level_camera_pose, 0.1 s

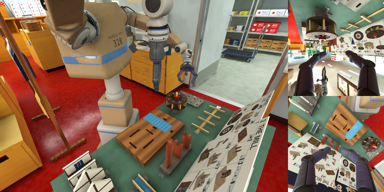R 36 235 432, 0 100 0, 18 0 98, 26, tips 0 -22 146, 0 21 146. L 256 423 801, -18 42 -89, 98 0 -19, 51, tips 0 34 146, 0 -34 146. Base. Camera 597, -2 55 84, 100 4 0
R509559358500600500518500598026t500500500i500500500 L564606450482542411598500481051t500500500i500500500 B500500500

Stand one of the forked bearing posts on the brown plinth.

L564606450483542411598500481051 B507484442
